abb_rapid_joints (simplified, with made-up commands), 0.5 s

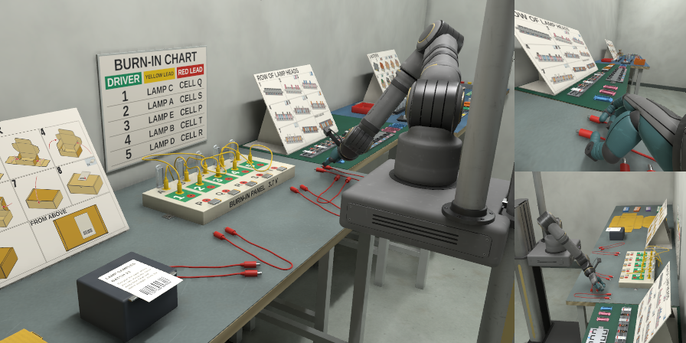R joints 81 59 39 126 13 -57 17, 422 -293 36, 70 -5 -71, -2 -100 4, 11, tips 14 22 90, 15 56 92, 5 36 63. Torso joints 585. Base. Camera -182 1059 499, 51 -80 -32, -84 -54 2
MoveAbsJ [80.5,59.3,38.9,125.8,12.9,-56.7,17.2], v10, fine, tool0;
g_MoveTo 11.2;
Set_thumb [14.0,22.5,90.2];
Set_index [14.5,56.2,91.7];
Set_middle [5.0,36.2,62.6];
Set_torso [584.9];
Set_base [0.0,0.0,0.0];

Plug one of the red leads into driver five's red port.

MoveAbsJ [77.1,65.2,36.1,118.0,8.2,-52.8,15.9], v80, fine, tool0;
g_MoveTo 11.4;
Set_thumb [14.1,22.2,90.2];
Set_index [14.4,56.3,91.7];
Set_middle [4.9,36.2,62.7];
Set_base [0.1,0.3,0.0];
